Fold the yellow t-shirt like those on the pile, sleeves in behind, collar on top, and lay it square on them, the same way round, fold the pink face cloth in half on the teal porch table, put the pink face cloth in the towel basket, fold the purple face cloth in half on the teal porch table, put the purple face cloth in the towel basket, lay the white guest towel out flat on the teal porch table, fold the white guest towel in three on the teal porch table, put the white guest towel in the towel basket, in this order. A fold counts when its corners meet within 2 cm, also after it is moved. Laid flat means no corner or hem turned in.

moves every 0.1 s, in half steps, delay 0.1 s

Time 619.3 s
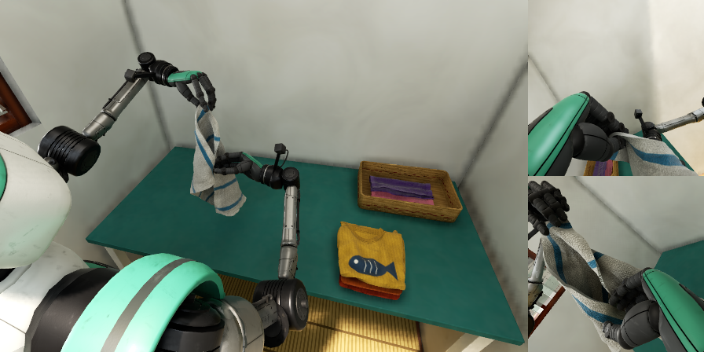C538 R468615408402500478478500598024t515527624i521566626m504567625r487567622l472569609e510634313 L463575423551577461425562524000t515460625i525451625m503452626r488453622l473451610e388580380

hold
hold
hold
hold
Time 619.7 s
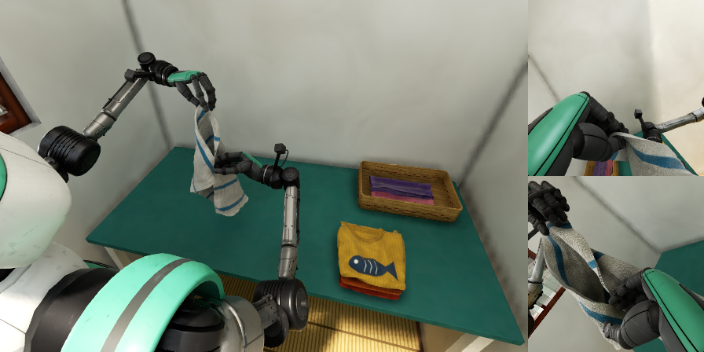C538 R468615408402500478478500598024t515527624i521566626m504567625r487567622l472569609e510634313 L463575423551577461425562524000t515460625i525451625m503452626r488453622l473451610e388580380

hold
hold
hold
hold
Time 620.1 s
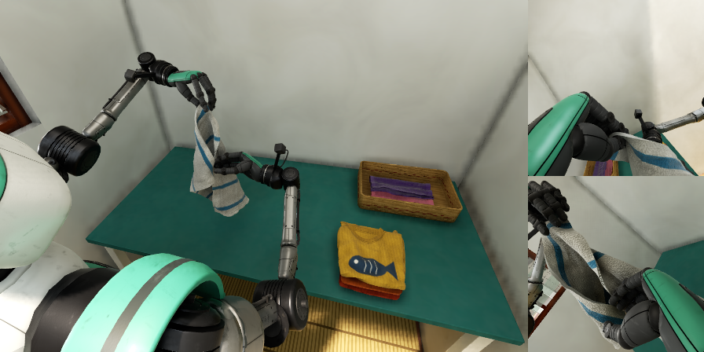C538 R468615408402500478478500598024t515527624i521566626m504567625r487567622l472569609e510634313 L463575423551577461425562524000t515460625i525451625m503452626r488453622l473451610e388580380

hold
hold
hold
hold
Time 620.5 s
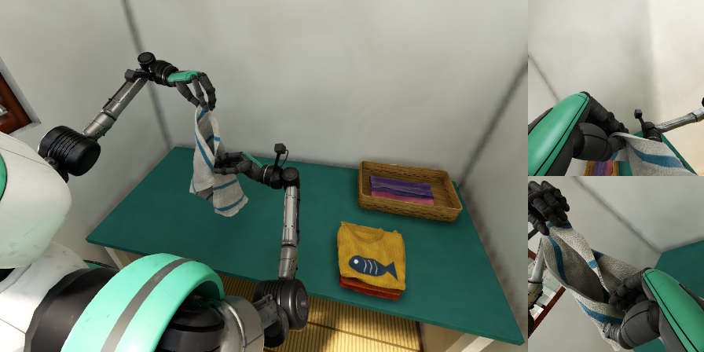C538 R468615408402500478478500598024t515527624i521566626m504567625r487567622l472569609e510634313 L463575423551577461425562524000t515460625i525451625m503452626r488453622l473451610e388580380

hold
hold
hold
hold
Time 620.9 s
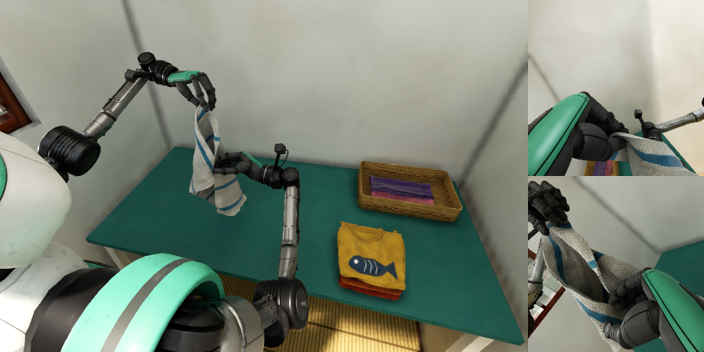C538 R468615408402500478478500598024t515527624i521566626m504567625r487567622l472569609e510634313 L463575423551577461425562524000t515460625i525451625m503452626r488453622l473451610e388580380

hold
hold
hold
hold
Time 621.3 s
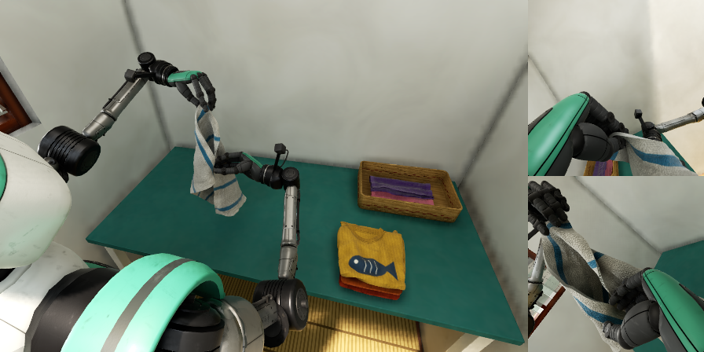C538 R468615408402500478478500598024t515527624i521566626m504567625r487567622l472569609e510634313 L463575423551577461425562524000t515460625i525451625m503452626r488453622l473451610e388580380

hold
hold
hold
hold
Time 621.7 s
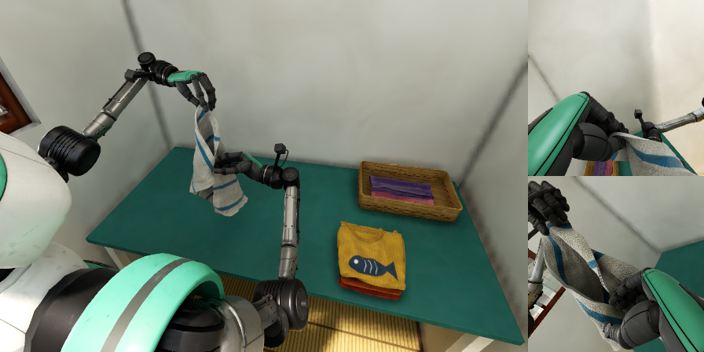C538 R468615408402500478478500598024t515527624i521566626m504567625r487567622l472569609e510634313 L463575423551577461425562524000t515460625i525451625m503452626r488453622l473451610e388580380

hold
hold
hold
R504498500500502500500t500497500i500503500m500503500r500503500l500503500
R508498499
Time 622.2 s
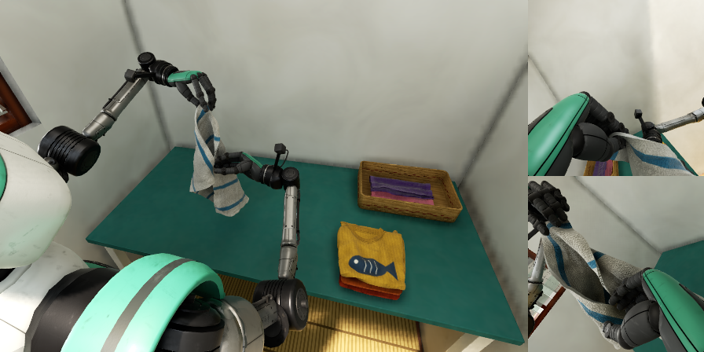C538 R468615408402500479479500598025t515527624i521567626m504567625r487567622l472570609e510634313 L463575423551577461425562524000t515460625i525451625m503452626r488453622l473451610e388580380

R516498499500504500500
R520498500500504500500
R526498500500504500500
R528496501500506500500
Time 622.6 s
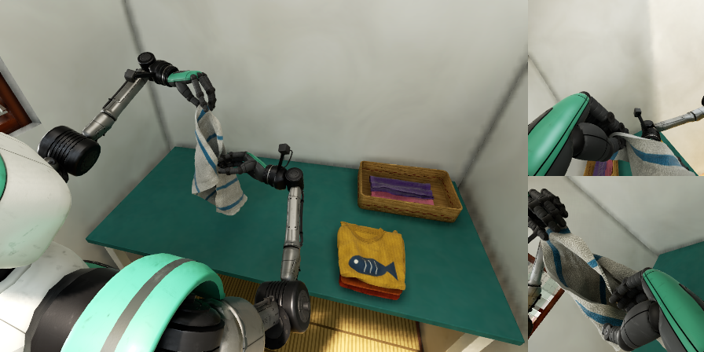C538 R473615408402500482482500598030t515524624i521569626m504569625r487570622l472572609e511634312 L463575423551577461425562524000t515460625i525451625m503452626r488453622l473451610e388580380

R530494499500508500500
R528492497500510500500t500498500i500502500m500502500r500502500l500502500
R525488494500514500500
R519486492500518500500
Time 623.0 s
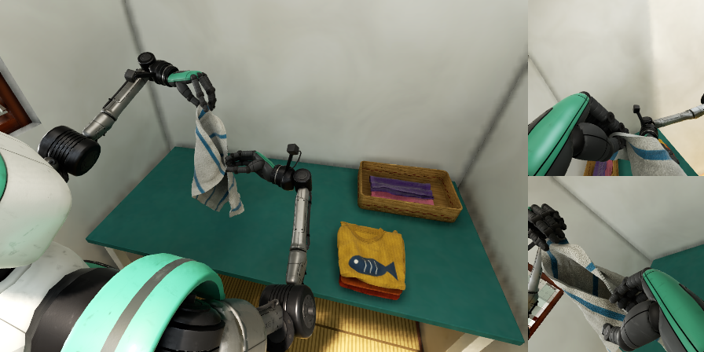C538 R478613408401500490490500599033t515523624i521571626m504571625r487571622l472573609e513634308 L463575423551577461425562524000t515460625i525451625m503452626r488453622l473451610e388580380

R513480489500524500500e516514457
R507476489500528500500
R501472486500528500500
R499470486500524500500
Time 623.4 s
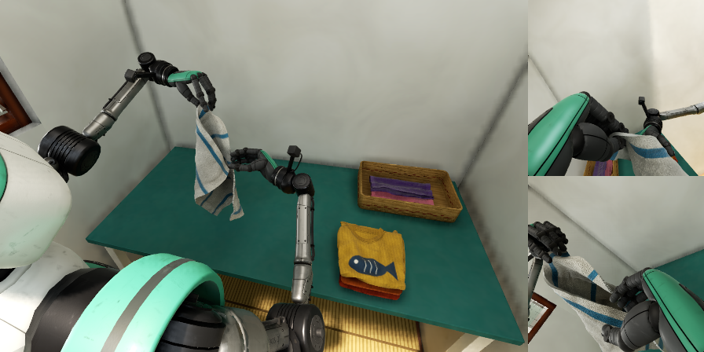C538 R480608407400500509509500600034t514523624i521571626m504571625r487571622l472574609e516637299 L463575422551577461425562524000t515460625i525451625m503452626r488453622l473451610e388580380

R499474488500520500500
R497480490500516500500
R497484492500510500500
R497486494500506502500
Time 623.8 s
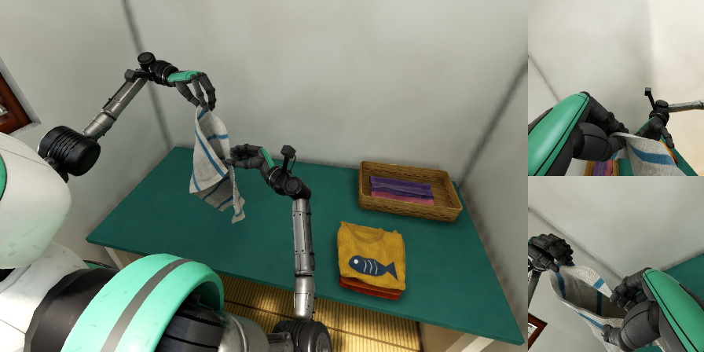C538 R480604405402501521521500598034t515523624i521571626m504571625r487571622l472574609e518638293 L463575422551577461425562524000t515460625i525451625m503452626r488453622l473451610e388580380

R498494496500504502500
hold
hold
hold
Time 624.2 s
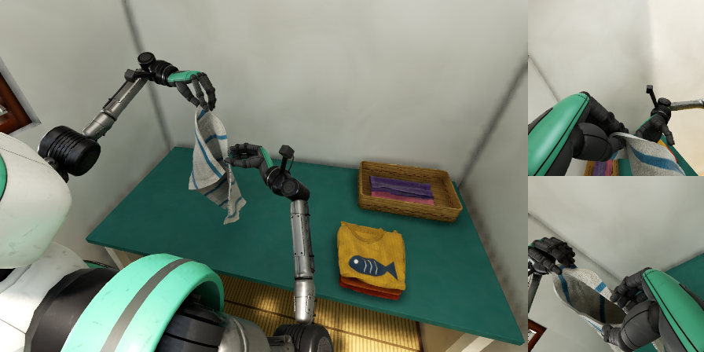C538 R480603405403500523523500597034t515523624i521571626m504571625r487571622l472574609e518638292 L463575422551577461425562524000t515460625i525451625m503452626r488453622l473451610e388580380

hold
hold
R500498500
hold
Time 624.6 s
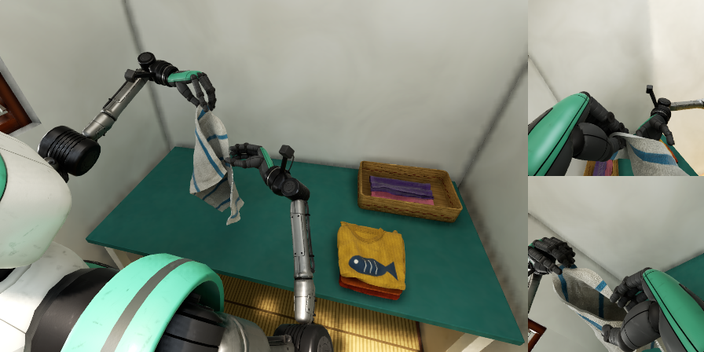C538 R480603405403500523523500597034t515523624i521571626m504571625r487571622l472574609e518638292 L463575423551577461425562524000t515460625i525451625m503452626r488453622l473451610e388580380

hold
hold
hold
hold
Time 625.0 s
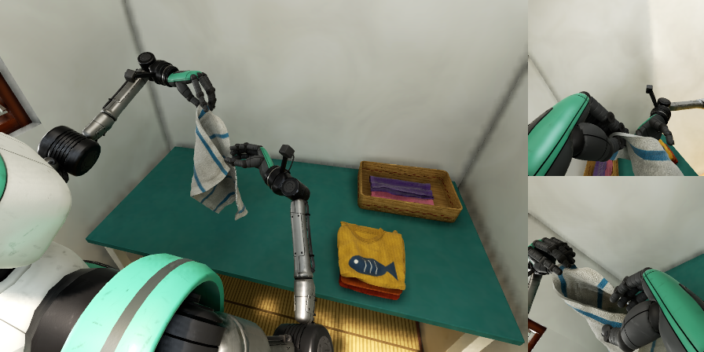C538 R480603405403500523523500597034t515523624i521571626m504571625r487571622l472574609e518638292 L463575423551577461425562524000t515460625i525451625m503452626r488453622l473451610e388580380

hold
hold
hold
hold
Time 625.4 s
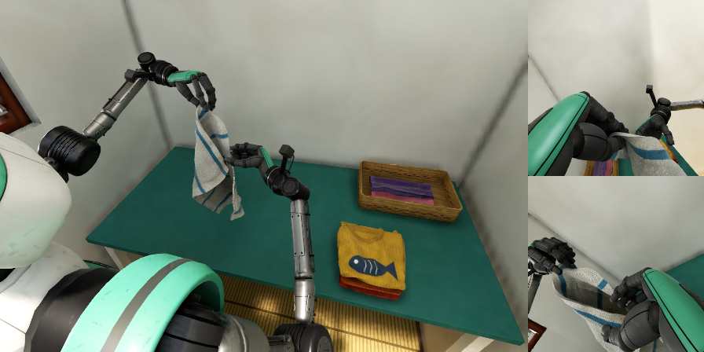C538 R480603405403500523523500597034t515523624i521571626m504571625r487571622l472574609e518638292 L463575423551577461425562524000t515460625i525451625m503452626r488453622l473451610e388580380

hold
hold
hold
hold
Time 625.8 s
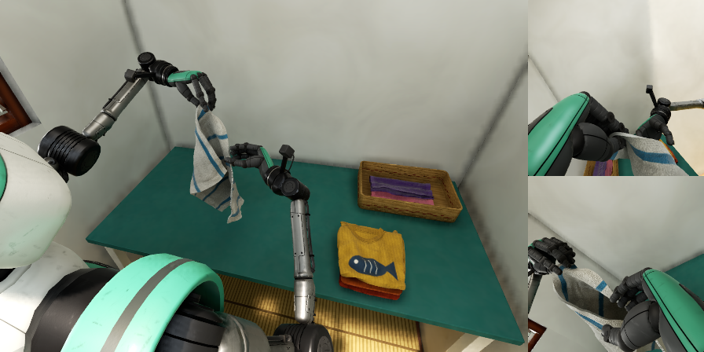C538 R480603405403500523523500597034t515523624i521571626m504571625r487571622l472574609e518638292 L463575423551577461425562524000t515460625i525451625m503452626r488453622l473451610e388580380

hold
hold
hold
hold
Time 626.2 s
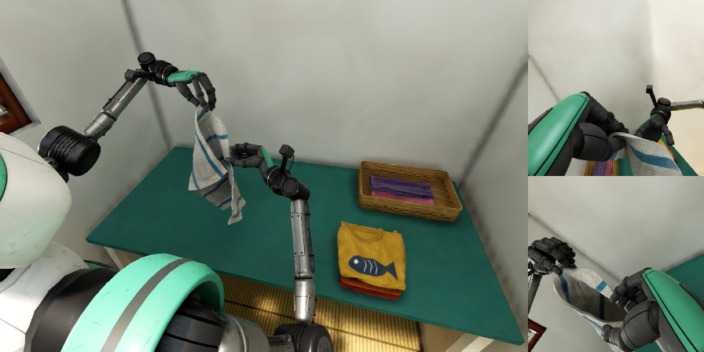C538 R480603405403500523523500597034t515523624i521571626m504571625r487571622l472574609e518638292 L463575423551577461425562524000t515460625i525451625m503452626r488453622l473451610e388580380

hold
hold
hold
hold
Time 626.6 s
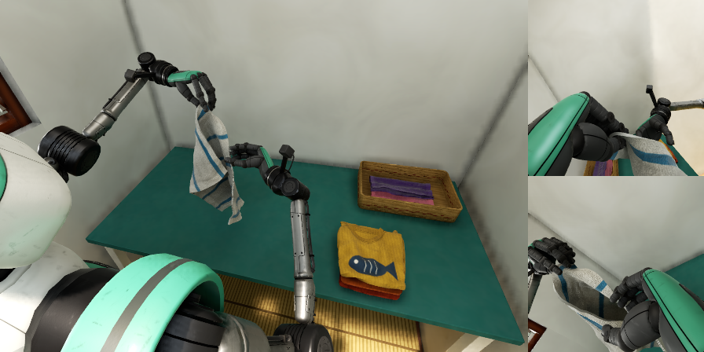C538 R480603405403500523523500597034t515523624i521571626m504571625r487571622l472574609e518638292 L463575423551577461425562524000t515460625i525451625m503452626r488453622l473451610e388580380

hold
hold
hold
hold
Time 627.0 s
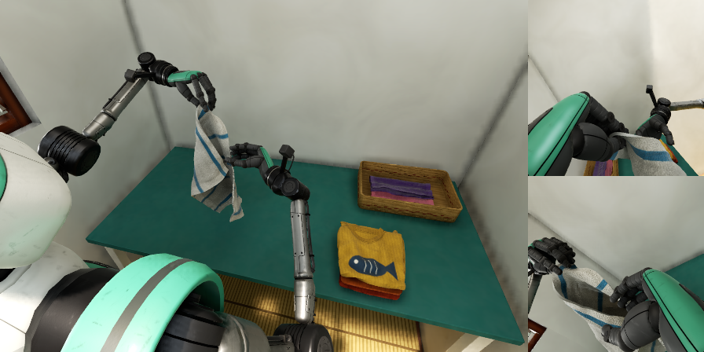C538 R480603405403500523523500597034t515523624i521571626m504571625r487571622l472574609e518638292 L463575423551577461425562524000t515460625i525451625m503452626r488453622l473451610e388580380

hold
hold
hold
hold
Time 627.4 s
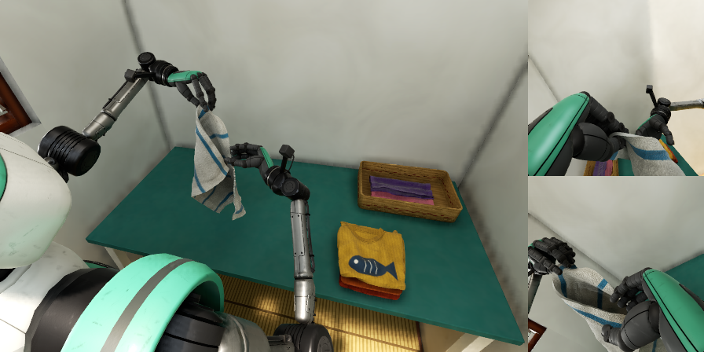C538 R480603405403500523523500597034t515523624i521571626m504571625r487571622l472574609e518638292 L463575423551577461425562524000t515460625i525451625m503452626r488453622l473451610e388580380

hold
hold
hold
hold
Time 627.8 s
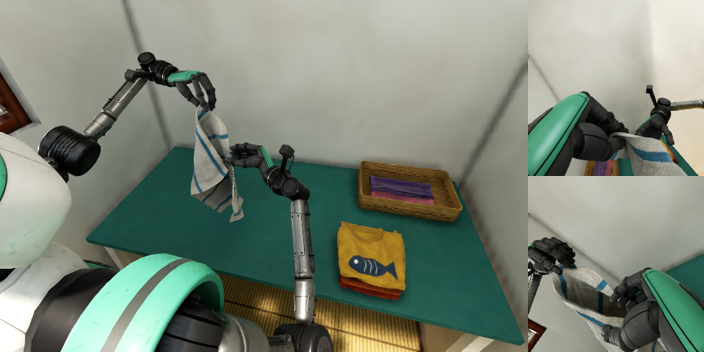C538 R480603405403500523523500597034t515523624i521571626m504571625r487571622l472574609e518638292 L463575423551577461425562524000t515460625i525451625m503452626r488453622l473451610e388580380

hold
hold
hold
hold
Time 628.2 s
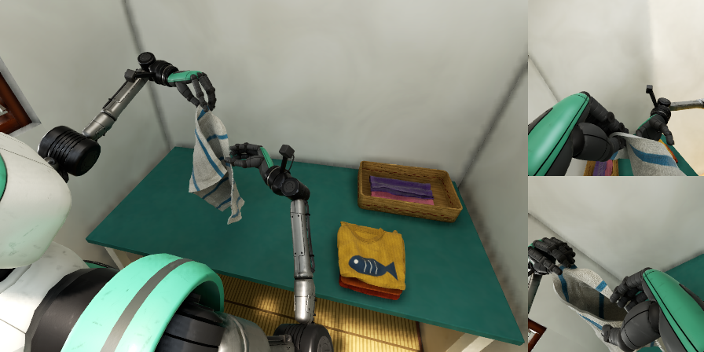C538 R480603405403500523523500597034t515523624i521571626m504571625r487571622l472574609e518638292 L463575423551577461425562524000t515460625i525451625m503452626r488453622l473451610e388580380

hold
hold
hold
hold
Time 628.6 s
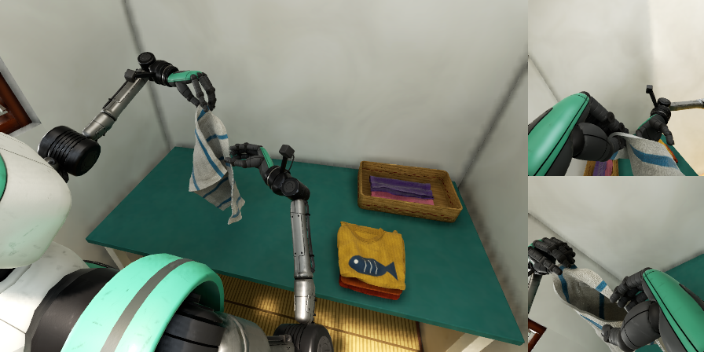C538 R480603405403500523523500597034t515523624i521571626m504571625r487571622l472574609e518638292 L463575423551577461425562524000t515460625i525451625m503452626r488453622l473451610e388580380

hold
hold
hold
hold
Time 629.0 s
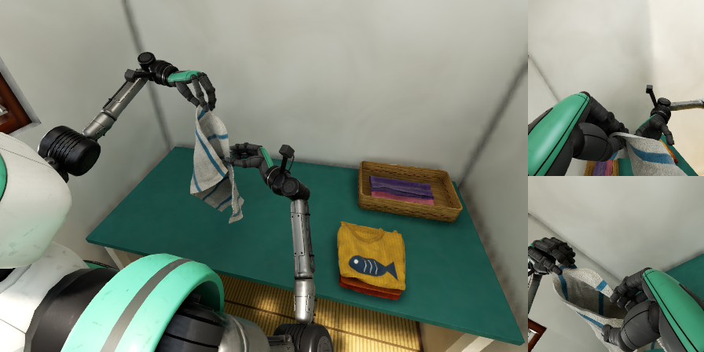C538 R480603405403500523523500597034t515523624i521571626m504571625r487571622l472574609e518638292 L463575423551577461425562524000t515460625i525451625m503452626r488453622l473451610e388580380

hold
hold
hold
hold
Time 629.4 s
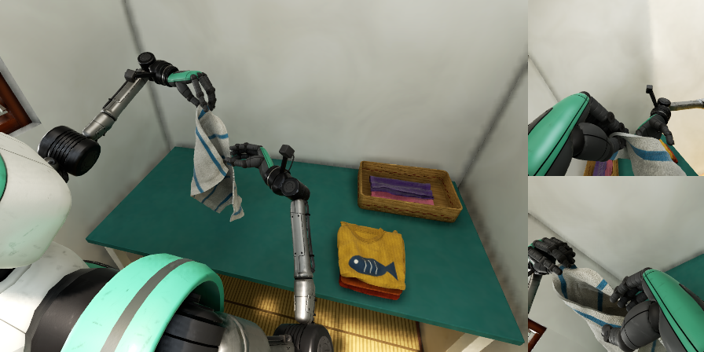C538 R480603405403500523523500597034t515523624i521571626m504571625r487571622l472574609e518638292 L463575423551577461425562524000t515460625i525451625m503452626r488453622l473451610e388580380

hold
hold
hold
hold
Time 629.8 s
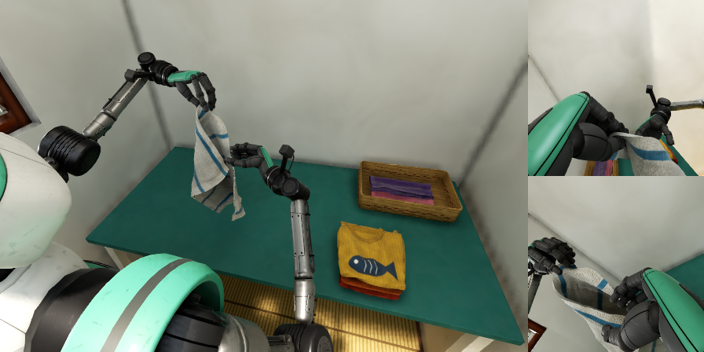C538 R480603405403500523523500597034t515523624i521571626m504571625r487571622l472574609e518638292 L463575423551577461425562524000t515460625i525451625m503452626r488453622l473451610e388580380

hold
hold
hold
hold
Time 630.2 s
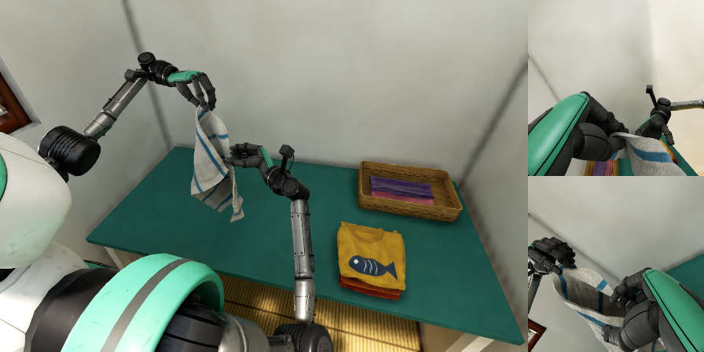C538 R480603405403500523523500597034t515523624i521571626m504571625r487571622l472574609e518638292 L463575423551577461425562524000t515460625i525451625m503452626r488453622l473451610e388580380

hold
hold
hold
hold
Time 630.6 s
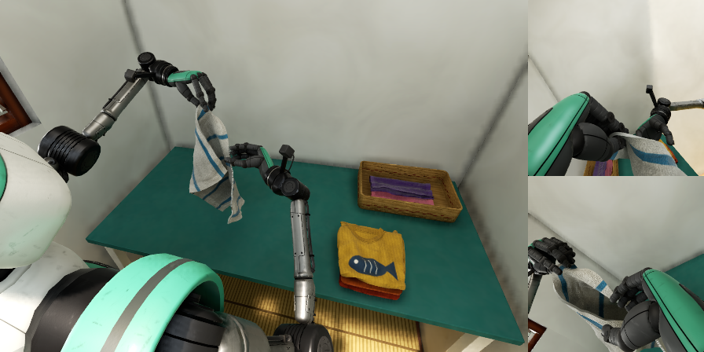C538 R480603405403500523523500597034t515523624i521571626m504571625r487571622l472574609e518638292 L463575423551577461425562524000t515460625i525451625m503452626r488453622l473451610e388580380

hold
hold
hold
hold
hold
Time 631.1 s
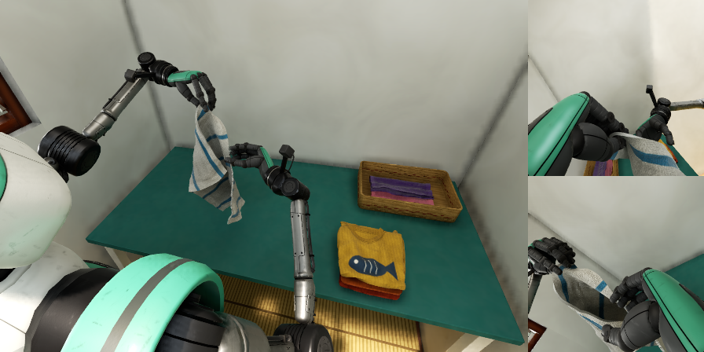C538 R480603405403500523523500597034t515523624i521571626m504571625r487571622l472574609e518638292 L463575423551577461425562524000t515460625i525451625m503452626r488453622l473451610e388580380

hold
hold
hold
hold
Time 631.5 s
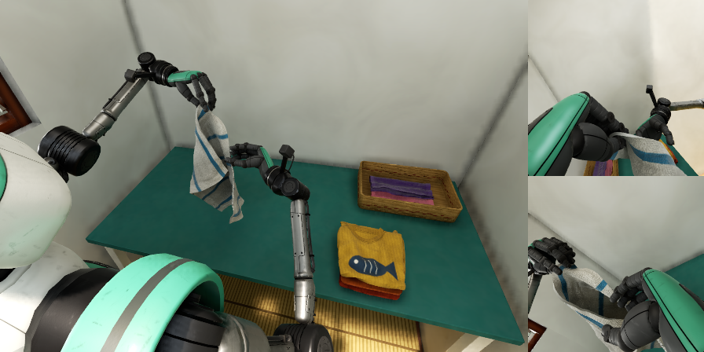C538 R480603405403500523523500597034t515523624i521571626m504571625r487571622l472574609e518638292 L463575423551577461425562524000t515460625i525451625m503452626r488453622l473451610e388580380

hold
hold
hold
hold
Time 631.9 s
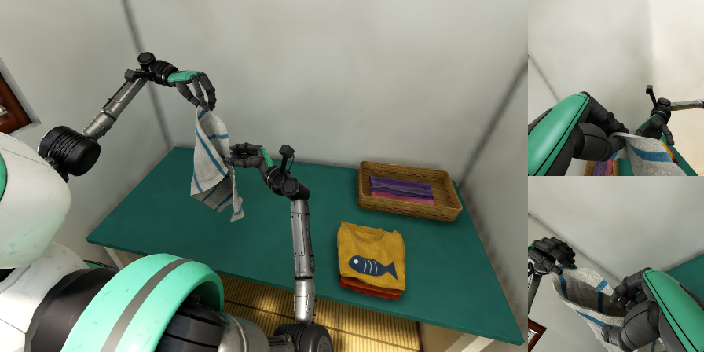C538 R480603405403500523523500597034t515523624i521571626m504571625r487571622l472574609e518638292 L463575423551577461425562524000t515460625i525451625m503452626r488453622l473451610e388580380

hold
hold
hold
hold
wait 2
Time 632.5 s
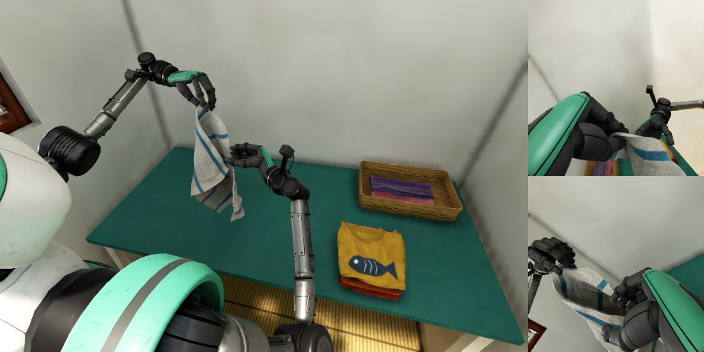C538 R480603405403500523523500597034t515523624i521571626m504571625r487571622l472574609e518638292 L463575423551577461425562524000t515460625i525451625m503452626r488453622l473451610e388580380

hold
hold
hold
hold
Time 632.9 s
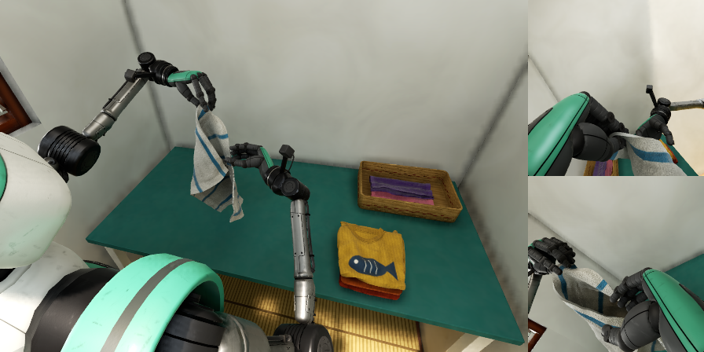C538 R480603405403500523523500597034t515523624i521571626m504571625r487571622l472574609e518638292 L463575423551577461425562524000t515460625i525451625m503452626r488453622l473451610e388580380

hold
hold
hold
hold
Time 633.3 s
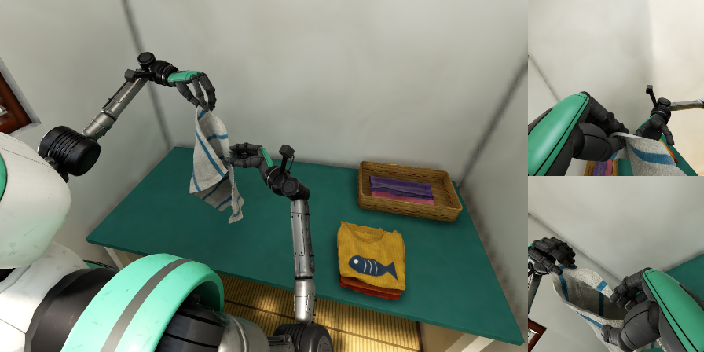C538 R480603405403500523523500597034t515523624i521571626m504571625r487571622l472574609e518638292 L463575423551577461425562524000t515460625i525451625m503452626r488453622l473451610e388580380

hold
hold
hold
hold
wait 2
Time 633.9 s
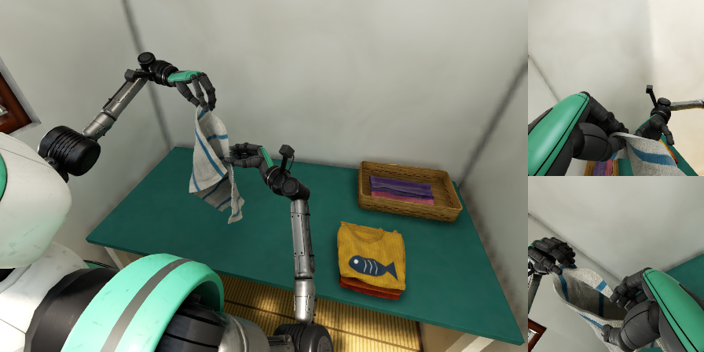C538 R480603405403500523523500597034t515523624i521571626m504571625r487571622l472574609e518638292 L463575423551577461425562524000t515460625i525451625m503452626r488453622l473451610e388580380

R496500500t500501500i500499500m500499500r500499500l500499500
R494500501
R490500503
R488500505
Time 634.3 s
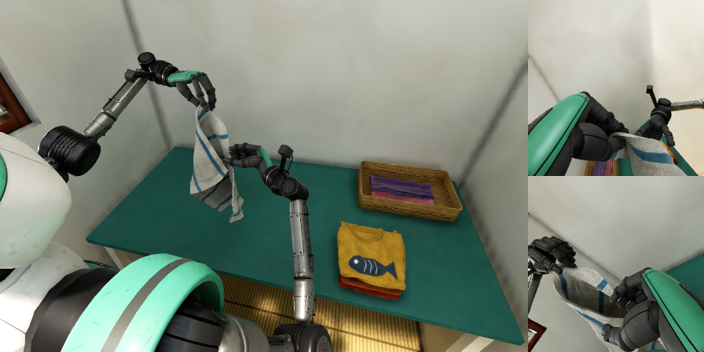C538 R479603405403500523523500597032t515523624i521570626m504571625r487571622l472573609e518638293 L463575422551577461425562524000t515460625i525451625m503452626r488453622l473451610e388580380

R484500505
R480500502
R478500502
R480500504500500498500i500499500r500499500l500499500
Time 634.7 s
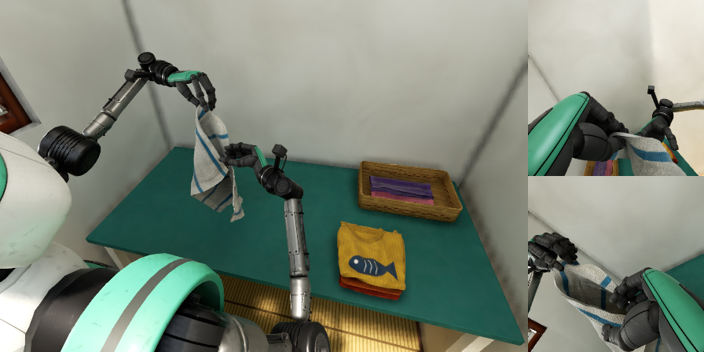C538 R475603406403500523523500597032t515523624i521570626m504570625r487571622l472573609e517639293 L463575423551577461425562524000t515460625i525451625m503452626r488453622l473451610e388580380

R480498504t500501500m500499500
R480500502
R480500500
R480500500
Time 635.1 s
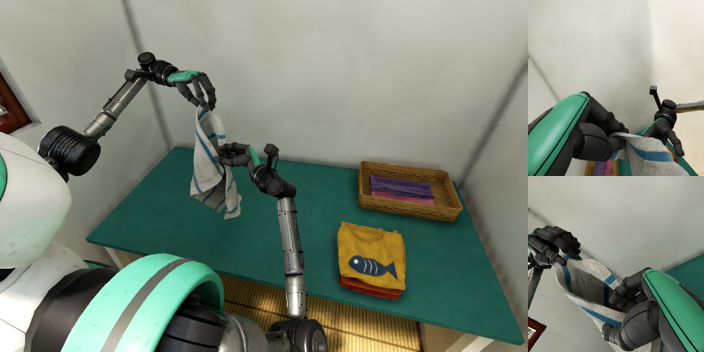C538 R471603406403501523523500597030t515524624i521569626m504570625r487570622l472572609e516639294 L463575423551577461425562524000t515460625i525451625m503452626r488453622l473451610e388580380

R480500500
R478500498
R480500498
R480500496i500499500r500499500l500498500
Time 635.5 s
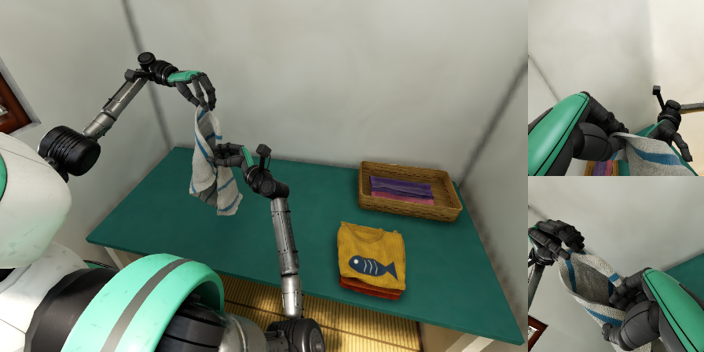C538 R466603406403501523523500597030t515524624i521569626m504570625r487570622l472572609e515640295 L463575423551577461425562524000t515460625i525451625m503452626r488453622l473451610e388580380

R483504490t501505499i500497499m500499500r500494500l500494500
R487508487t500501500i500499500r500499500l500499500
R491510487r500501500
R493508491
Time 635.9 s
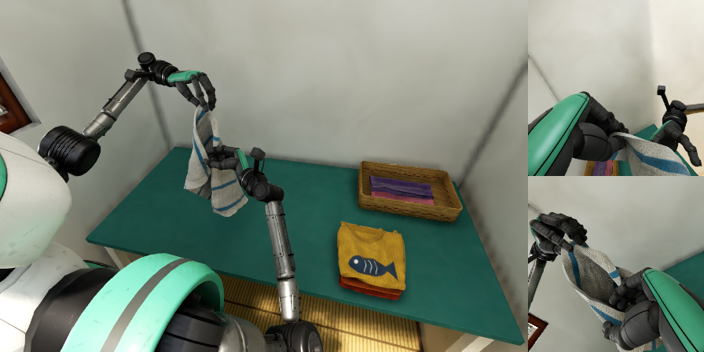C538 R463605404403501523523500597027t515526624i521568625m504569625r487568622l472570609e514641293 L463575422551577461425562524000t515460625i525451625m503452626r488453622l473451610e388580380

R497508494
R498506496
hold
R500500498
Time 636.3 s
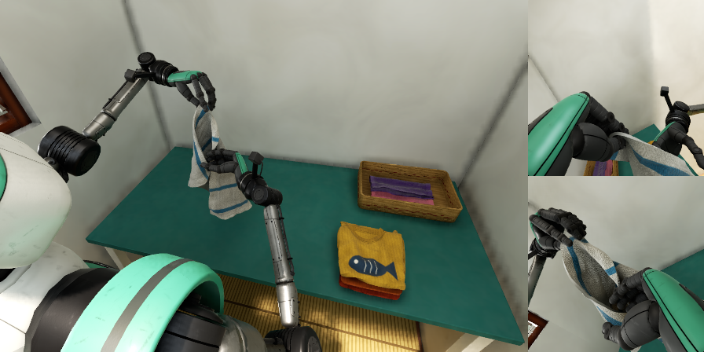C538 R463606403403501523523500597028t515526624i521568626m504569625r487569622l472570609e514641291 L463575423551577461425562524000t515460625i525451625m503452626r488453622l473451610e388580380

hold
hold
hold
hold
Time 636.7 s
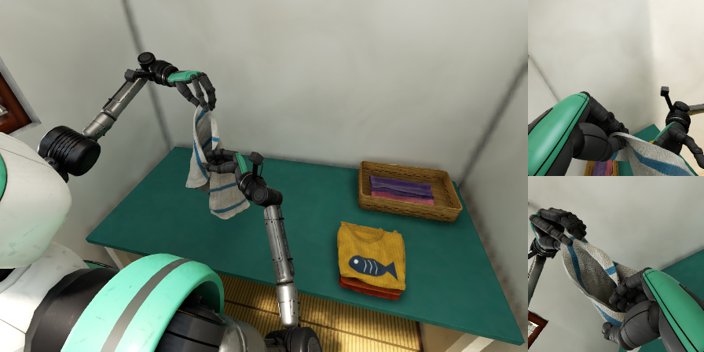C538 R463606403403501523523500597028t515526624i521568626m504569625r487569622l472570609e514641291 L463575422551577461425562524000t515460625i525451625m503452626r488453622l473451610e388580380

hold
hold
hold
hold
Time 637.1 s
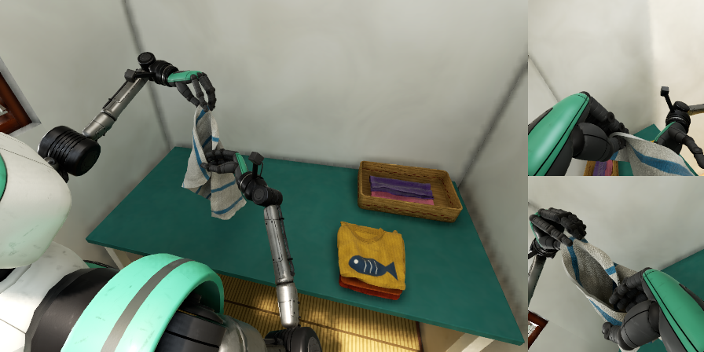C538 R463606403403501523523500597028t515526624i521568626m504569625r487569622l472570609e514641291 L463575423551577461425562524000t515460625i525451625m503452626r488453622l473451610e388580380

hold
hold
hold
hold
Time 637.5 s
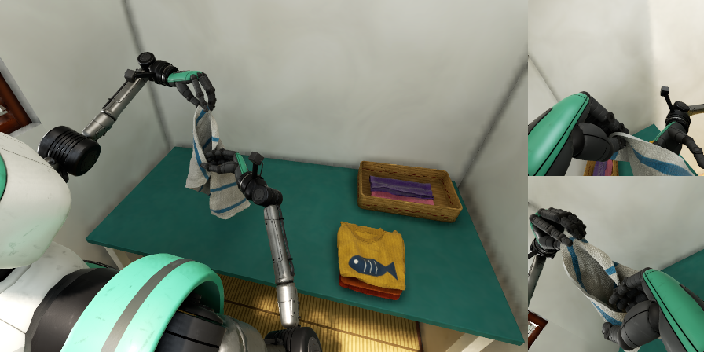C538 R463606403403501523523500597028t515526624i521568626m504569625r487569622l472570609e514641291 L463575423551577461425562524000t515460625i525451625m503452626r488453622l473451610e388580380

hold
hold
hold
hold
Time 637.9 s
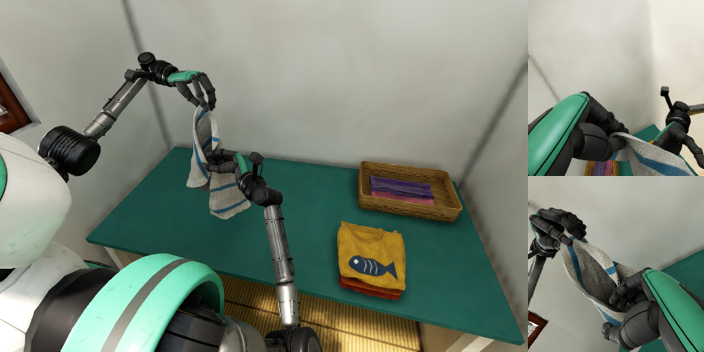C538 R463606403403501523523500597028t515526624i521568626m504569625r487569622l472570609e514641291 L463575423551577461425562524000t515460625i525451625m503452626r488453622l473451610e388580380

hold
hold
hold
hold
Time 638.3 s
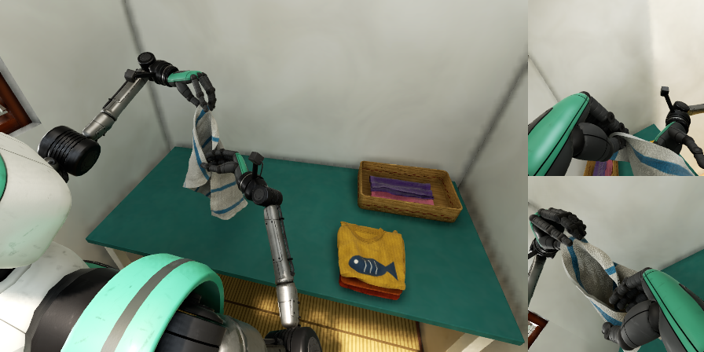C538 R463606403403501523523500597028t515526624i521568626m504569625r487569622l472570609e514641291 L463575423551577461425562524000t515460625i525451625m503452626r488453622l473451610e388580380

hold
hold
hold
hold
